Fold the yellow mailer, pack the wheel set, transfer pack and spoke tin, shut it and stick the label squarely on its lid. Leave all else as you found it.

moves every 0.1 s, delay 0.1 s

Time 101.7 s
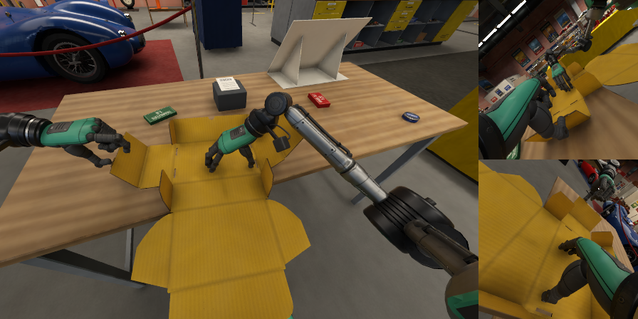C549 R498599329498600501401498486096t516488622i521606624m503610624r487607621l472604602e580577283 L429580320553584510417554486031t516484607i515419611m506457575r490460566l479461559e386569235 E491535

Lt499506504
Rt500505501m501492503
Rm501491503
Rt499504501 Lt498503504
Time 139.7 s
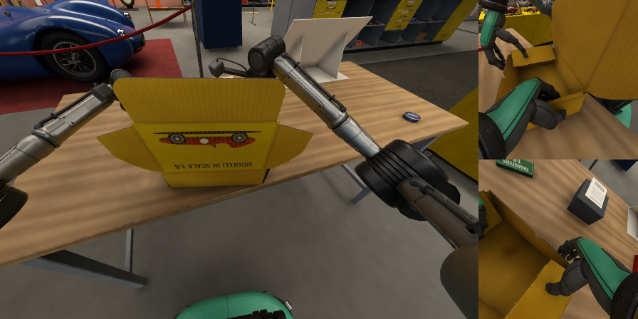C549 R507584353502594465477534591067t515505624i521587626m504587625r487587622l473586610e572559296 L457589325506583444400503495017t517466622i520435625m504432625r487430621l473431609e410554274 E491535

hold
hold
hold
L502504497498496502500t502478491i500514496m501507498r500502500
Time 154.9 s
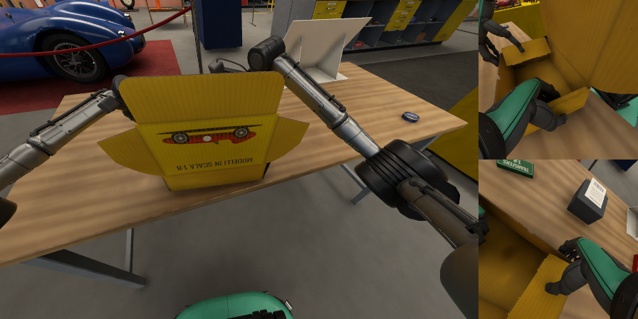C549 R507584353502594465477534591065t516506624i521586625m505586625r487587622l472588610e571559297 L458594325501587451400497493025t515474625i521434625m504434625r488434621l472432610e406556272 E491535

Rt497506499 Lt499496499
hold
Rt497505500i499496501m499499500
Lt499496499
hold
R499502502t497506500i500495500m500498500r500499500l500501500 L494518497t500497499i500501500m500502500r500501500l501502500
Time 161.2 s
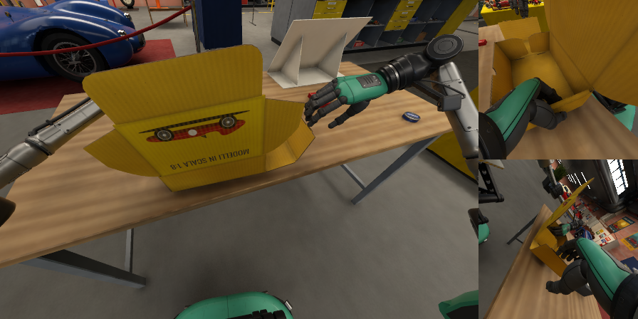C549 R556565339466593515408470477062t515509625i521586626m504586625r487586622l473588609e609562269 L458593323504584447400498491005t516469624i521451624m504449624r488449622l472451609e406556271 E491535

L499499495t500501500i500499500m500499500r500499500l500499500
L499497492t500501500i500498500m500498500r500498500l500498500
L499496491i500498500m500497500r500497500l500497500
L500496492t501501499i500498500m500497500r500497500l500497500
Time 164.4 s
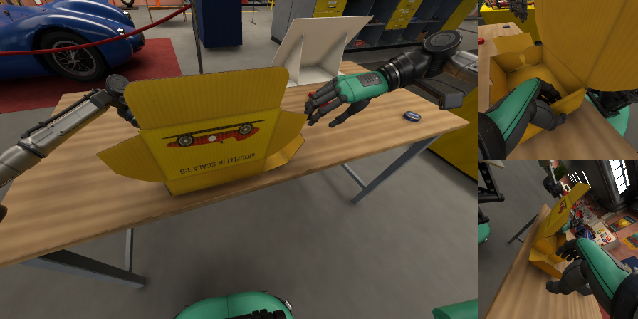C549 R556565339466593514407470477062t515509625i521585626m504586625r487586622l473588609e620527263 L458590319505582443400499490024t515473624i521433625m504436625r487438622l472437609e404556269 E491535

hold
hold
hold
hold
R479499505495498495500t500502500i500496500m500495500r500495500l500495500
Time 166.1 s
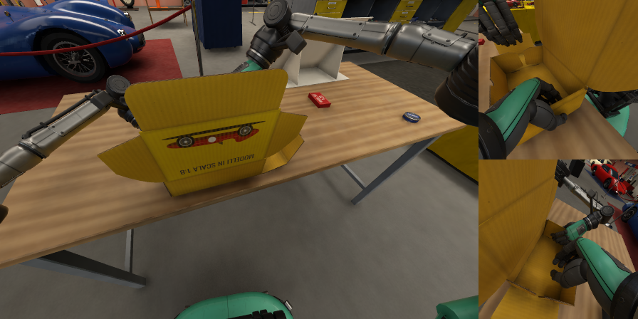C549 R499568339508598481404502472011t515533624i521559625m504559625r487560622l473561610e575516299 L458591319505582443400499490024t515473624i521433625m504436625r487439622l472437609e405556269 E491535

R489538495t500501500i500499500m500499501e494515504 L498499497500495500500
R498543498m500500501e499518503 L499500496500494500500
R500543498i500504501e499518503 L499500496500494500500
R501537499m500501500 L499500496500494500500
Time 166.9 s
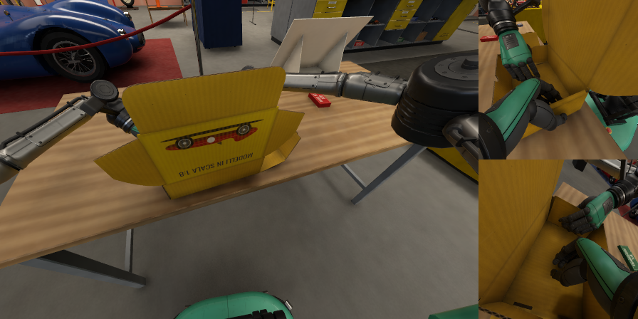C549 R492597335510598482404505472009t515535625i521559625m504559625r487560622l473561610e570528302 L457591317513582444403499475024t514473624i521433625m504437625r487438622l472437609e398558263 E491535

R502507500 Ll500501500
hold
Rm500503502r500502501
L500501499500498500500t501497499i500501500m500501500r501502499
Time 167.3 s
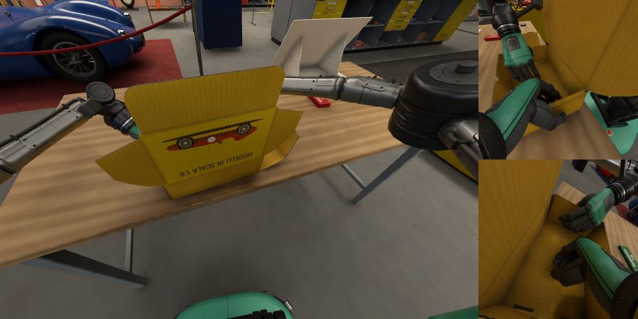C549 R491598336509598482404504472008t515535625i521559625m504557624r488558621l473561610e570529302 L457591316515582445404499473023t515472624i521433625m504437625r487438622l472438609e397558262 E491535

Rr500503502 L500501495500492500500t501488497i500506499m500503499r501503499
Rm500504503 L499501492499488500500t502479493i500511497m500506498r501504499
L499502493499491499500t504473490i500513496m501507497r500505498
Rm499505503r499503502 L499503496499495499500t505476491i500508497r500506498
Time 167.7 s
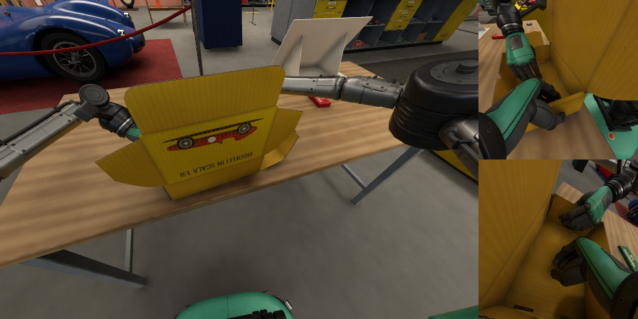C549 R491598336509598483404504472008t515535625i521559625m504557624r488558621l473561610e570529302 L457590315519583447406499465015t513468623i521439624m504438625r487438622l472438609e393558258 E491535

L498503498t506476491i500507498m501507498l501501500
Rr499503501 L498503499i500507498l501502500
R502507500 L498503499i500507498m500506499r501503499l500502500
Rm500505503 L498504499t505477491i499508497m500506498l500503500e497499496
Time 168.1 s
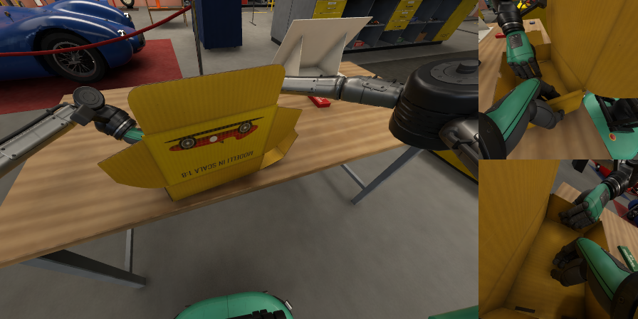C549 R491597336509598483404504472009t515535625i521559625m504558625r487559621l473561610e570529302 L456591314519583448407498463006t513464623i521443623m505443624r487443621l472439609e392558256 E491535

Rm500506503 Li499508497
Rr500503502 Lt506477491i499509497m500506498l501502500
Li500509497
hold
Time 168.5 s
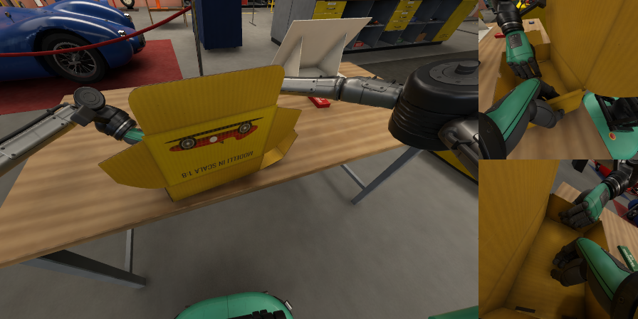C549 R491598336509598483404504472009t515535625i521559625m504558625r488559622l473561610e570529302 L456591314518584448407498463004t514463623i521444623m504444624r488444620l472443609e391557256 E491535

Rm499506503
Lr500501500
Rm499507504 L499505499t505480492i500507498m500505498
L501508497497494497500t505484494i500505498m500504498r499500500
L503511495497493497500t505487496i500503499m500503499
Rr499503501 L503514495497494498500t505488496i500501499m500501499
Rm500507503 L502517496t502489497i500499500
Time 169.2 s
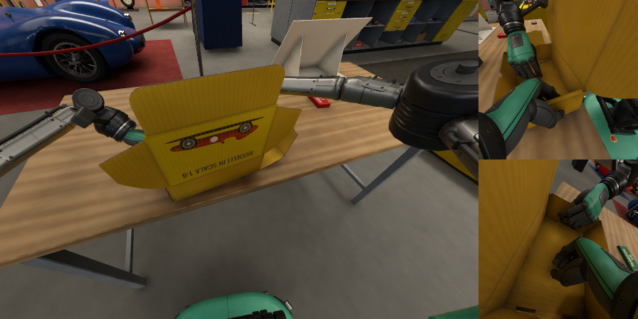C549 R491598336509598483404504472009t515535625i521559625m504558625r488560622l473561610e570529302 L457591314520584449408498460005t514465623i521445623m504445624r487444620l472443609e391558255 E491535

Rm500508503 L501519496496496497500t502490497
L501521496t501490497r501499501
R501507500498500498500 L501521495t501490497i500499500m500500501
Rr500502501 Li500499501
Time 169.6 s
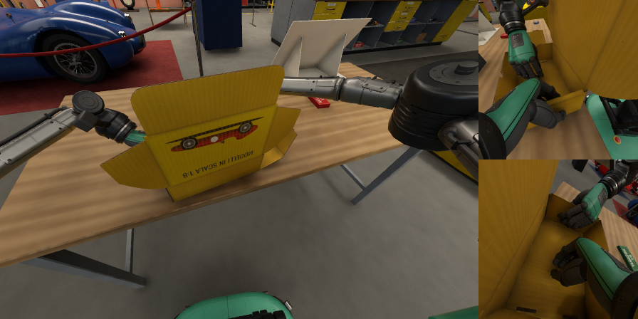C549 R491598336509598483404504472009t515535625i521559625m504559625r487560622l473561610e569529303 L457592315520585452409499459008t516467624i521444623m504444624r487443621l472443609e390558255 E491535

Lt500490498i500499501
hold
Lt500487497i500501500m500502499r500501500
L500515494t501477492i499506498m500504498r500502499
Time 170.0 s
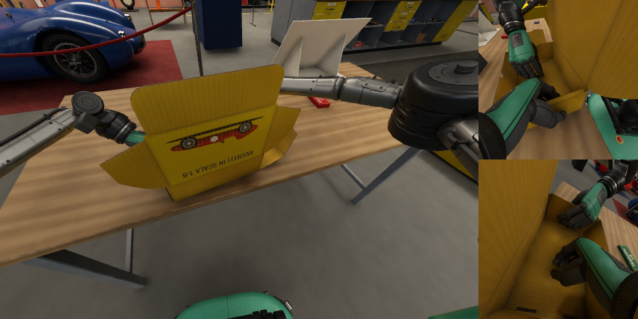C549 R491598336509598483404504472009t515535625i521559625m504559625r487560622l473561610e569529303 L457592315520586454409499458010t517468624i521442624m504443625r488443621l471443609e390558255 E491535

Rr500501501 L500511494t502467485i499512495m500507496r500504499
Rm500507504 L500507494t503467485
Rr501501501 L500504495t503467485i500510496m500507498r500502499l501501500
L500503496r500502499
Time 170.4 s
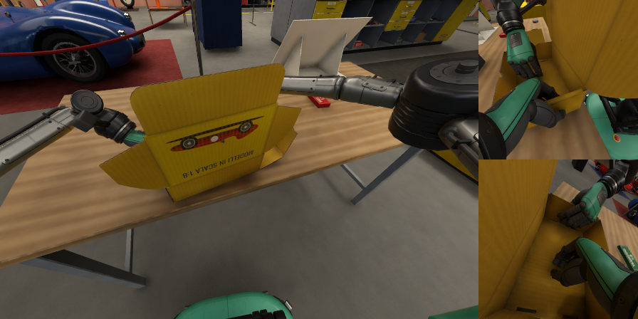C549 R491597336509598482404504472009t515535625i521559625m504559625r487560622l473561610e570529302 L457592313519585452409498459004t515465624i520446623m504445624r488445621l471443609e390557254 E491535

L499502497t504469485m501507497
Li499512495m501508496
hold
Rm499507503
Rr499500500
L499504499
Rm499507503 L499505499t504472487i500511495
L499508499
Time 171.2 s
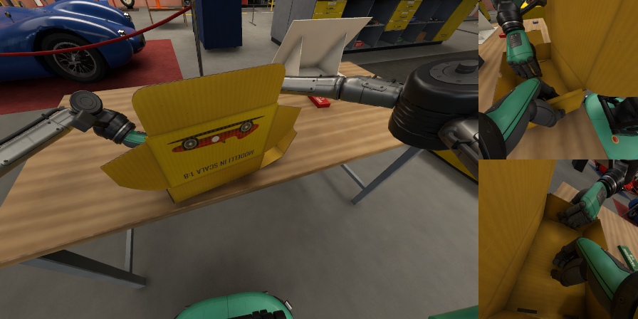C549 R491598336510598482404504472009t515535625i521559625m504559625r487560622l473561610e569529302 L457591313520585451409498459004t515464624i520445624m504445625r488445621l471444609e390558254 E491535

L499511499t504473488i500509496m501507496
L499514499t504474488r500501500
L500517499t503474488i500508496m501505497
L500519499i500507497r500501500
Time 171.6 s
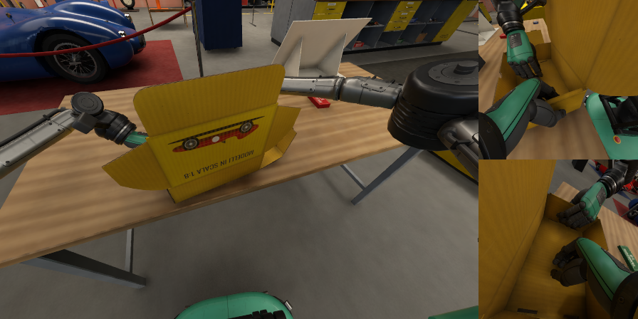C549 R491598336510598483404504472009t515535625i521559625m504559625r487560622l473561610e569529303 L457592314520586452409499459004t516465624i521446623m504446624r488446621l471444609e390558254 E491535

L499519498
Rr500499500 L499519498
Lt501474489r500502499
hold
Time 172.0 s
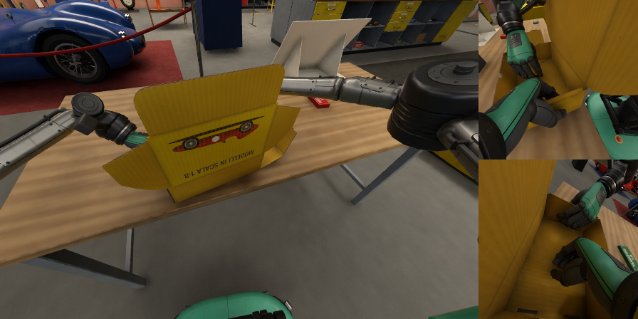C549 R491598336510598483404504472009t515535625i521559625m504559625r487560622l473561610e569529303 L457592314520586453409499459004t517465624i521446623m505446624r488446621l471444609e390558254 E491535

Rr501500499 Lt501475490i499506498m500504499
Lt500477491i499505498m500503499r500501500
Rm500507504 Lt500479492i499504498
Rr500500501 L500519498t500480493i500503499
Lt500481493
Lt500481493m499502499
Lt500482493i500502499
Lm500502499
Rr499500500 Lt499482494
Lt499484495
Lt499486496i499500500m500501500
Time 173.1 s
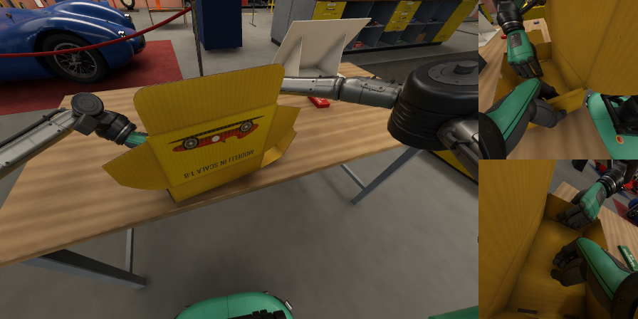C549 R491598336510598483404504472009t515535625i521559625m504559625r487559622l473561610e569529303 L457592314520586454409499458005t518466624i521446623m504446624r487447621l471444609e389558254 E491535

Lt499487496i500499500
Rr500500499 Lt499488497
L499520498t498489497m500500499
Rm501507504 Li500499501
Rr500500501 Lt498489497
R501508501 Lt498490497m500500501r500500501
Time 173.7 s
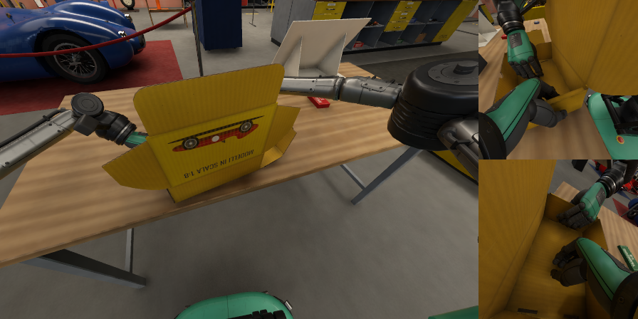C549 R491598336510598483404504472009t515535625i521559625m504559626r487559621l473561610e569529303 L457593314520587454409499458007t518467625i521444624m504445624r487447621l471444609e389558254 E491535

hold
Rm500507503
Rm499507503 Lr500501499
L499519497t498491497i500499500
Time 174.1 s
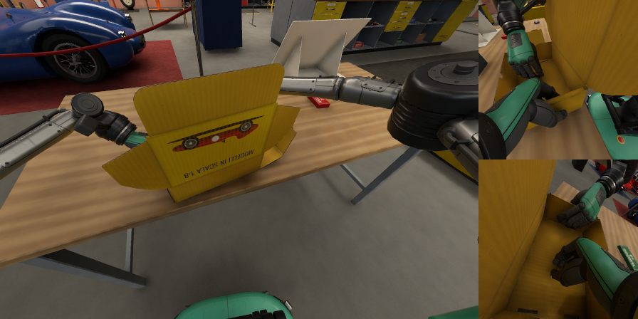C549 R491598336510598482404504472009t515535625i521559625m504559625r487559622l473561610e569529303 L457593314520587455409499458008t518467624i521443624m504445625r487446621l471444609e389558254 E491535

Rr501500500 Lt498492498
hold
Lt498493498i500499500
Rr500501500 L499520497m500499500
Lt498493498i500499500
L499520497
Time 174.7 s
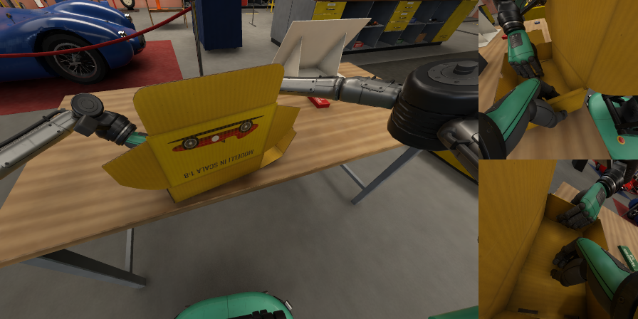C549 R491598336510598482404504472009t515535625i521559625m504559625r488559622l473561610e569529303 L457593315520587455409499458009t518467625i521442624m504445625r487446621l471444609e389558254 E491535

Lt498494499
hold
Lr501500500
Lt498495498i500498500m500498500r500498500l501498500
Lt497499499i500496501m500495500r500493501l501493501
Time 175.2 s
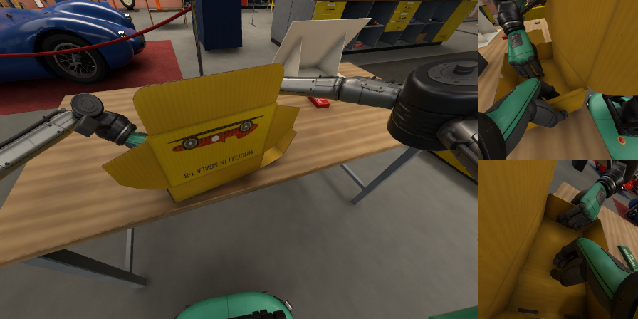C549 R491598336510598482404504472009t515535625i521559625m504559625r488560622l473561610e569529303 L457593315520587455409499458010t518468625i521442624m504444625r488446621l471444609e389558254 E491535

Lt497502499i500494501m500492500r500490500l500490500
Lt497503500m500493501r500491500l501492500
Rm499506504 Ll501495500
Lt499501500
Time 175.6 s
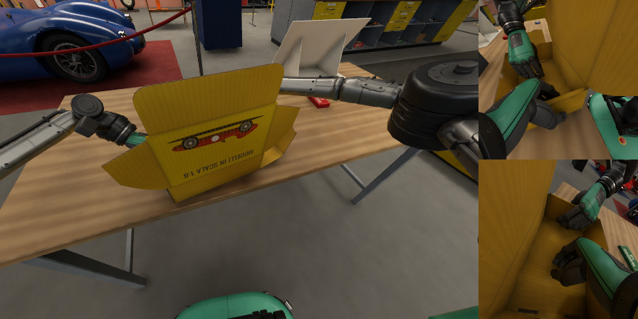C549 R491598336510598482404504472009t515535625i521559625m504559625r488560622l473561610e569529303 L457593315521587456410500457019t515471624i521436625m504437625r488437621l471435609e389558254 E491535

L498520496
L498521496
hold
hold
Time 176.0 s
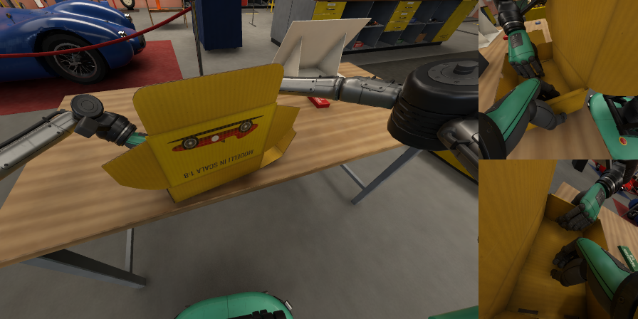C549 R491598336510598482404504472009t515535625i521559625m504559626r488560622l473561610e569529303 L457593315521587456410500457021t515471624i521435625m504435626r488435621l472433609e389558254 E491535

L499521496
L500521497
Rm500507503 L501521497
Rm500507503 L502520496
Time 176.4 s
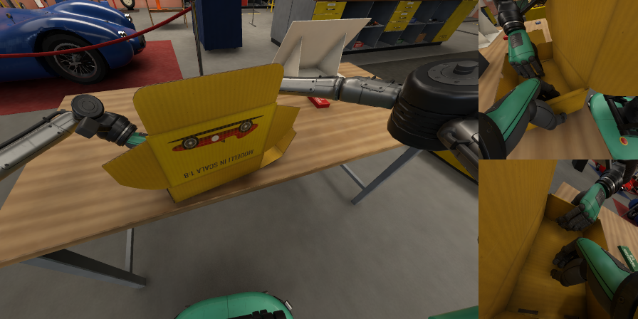C549 R491598336510598482404504472009t515535625i521559625m504559626r488560622l473561610e569529303 L458593315521588457410500457022t515472624i521435625m504435626r488435621l472433609e389559254 E491535

Lt501499500
L501520496
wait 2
Rr499500500 L501521496t501497499
L501522496
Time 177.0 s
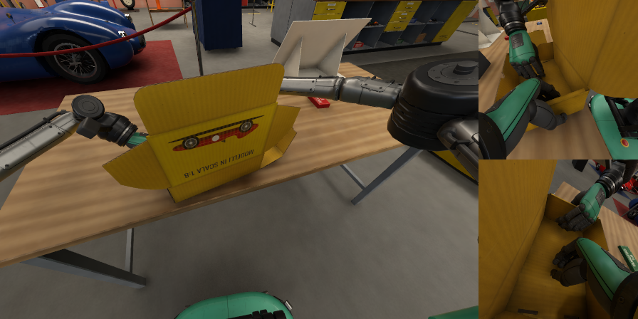C549 R491598336510598482404504472009t515535625i521559625m504559625r488560622l473561610e569529303 L458593315522588457410500456023t515473625i521435625m504435626r488435621l472433609e389559254 E491535

hold
Rm500508504 L501522496
hold
Lt500496499
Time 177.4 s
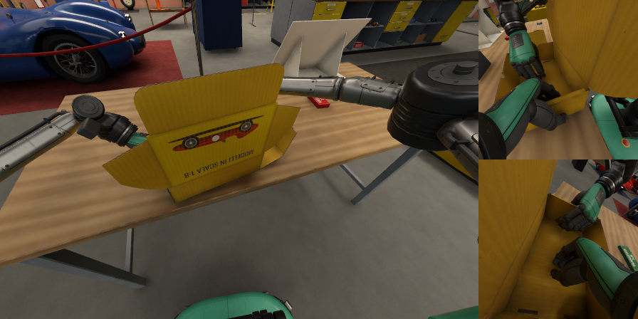C549 R491598336510598483404505472009t515535625i521559625m504559625r487560622l473561610e569529303 L458593315521588457410501456023t515473624i521435625m504435626r488435621l472433609e389559254 E491535

hold
Rr501500500 L501519496
L500515496t500495499
L499512497t500495500
L499510497
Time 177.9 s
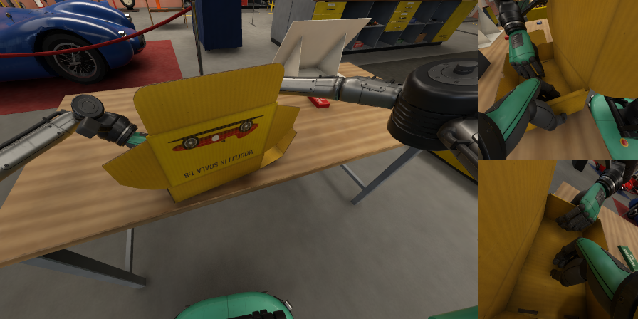C549 R491598336510598482404504472009t515535625i521559625m504559625r488560622l473561610e569529303 L458593315521587456410500456022t515472624i521435625m504435626r488435621l472433609e389559253 E491535

L499510498
Rm499508504
hold
hold
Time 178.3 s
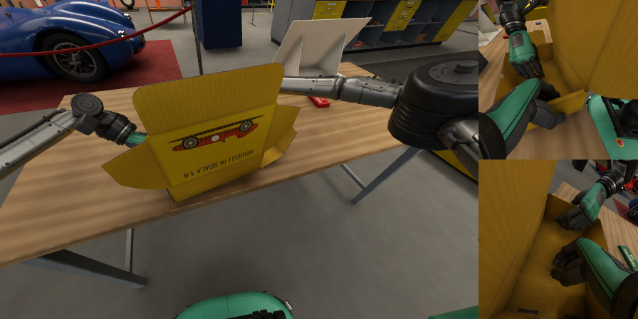C549 R491598336510598482404504472009t515535625i521559625m504559625r488560622l473561610e569529303 L458592314522586454410500457021t514471625i521435625m504435626r488435621l472433609e390559254 E491535

L499508499t502497499
L498505499
L498502499
L498500499e500498502
L498500500
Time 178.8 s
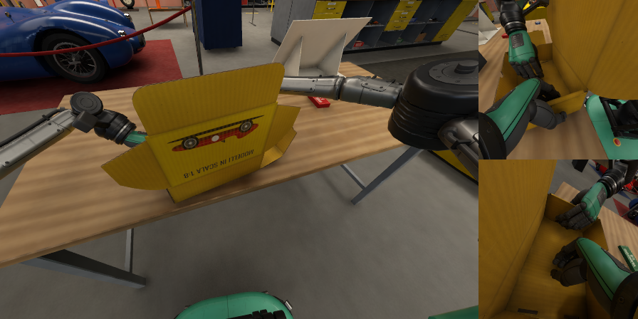C549 R491597336510598482404504472009t515535625i521559625m504559625r488560622l473561610e569529302 L458591313522584451410499457019t515469624i521435625m504435626r488435621l472433609e390558254 E491535

Lt501499499
Lt500501500
L499503501t499502500
Rm499508504 Lr500508500
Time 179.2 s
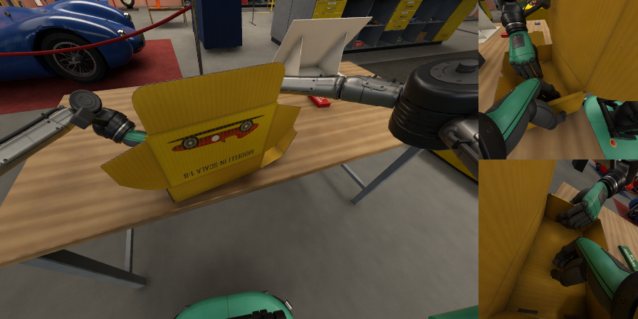C549 R491597336510598482404504472009t515535625i521559625m504559625r488560622l473561610e570529302 L458590313523583449410499457019t516469624i521435625m504435626r488435621l472433609e390557254 E491535

Lr501515494
Lr501515493
Lr501515492
Rm498509504 Lr502514491
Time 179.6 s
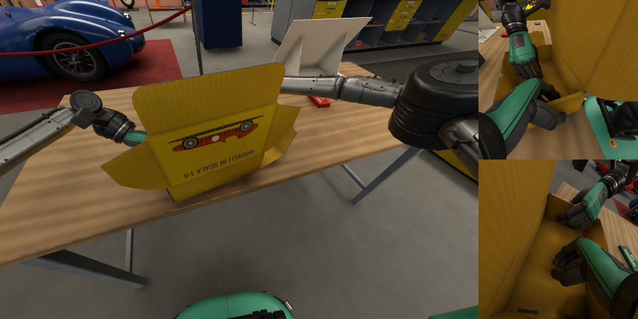C549 R491597336510598482404504472009t515535625i521559625m504559625r488560622l473561610e569529302 L458590313523583449410499457020t515471624i521435625m504435626r488447617l472433609e390557254 E491535

Lr502513491
Lr504512491
hold
Lt501499500
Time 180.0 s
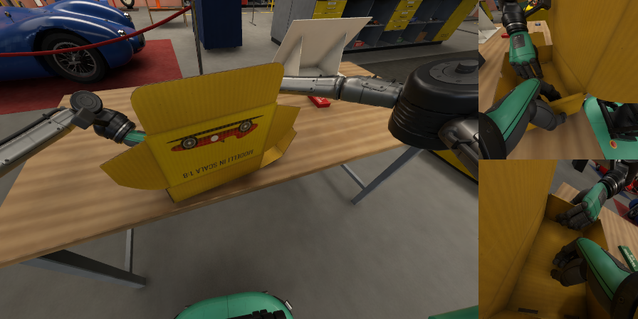C549 R491597335510598482404504472010t515535625i521559625m504559625r488560622l473561610e569529302 L458591313524583449410500457021t515471624i521435625m504435626r488451615l471433610e390558254 E491535

Rm499508504 Lr502511493
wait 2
L497505500
L497508500
Rm500507504 L498511500
L498514500
L498517499
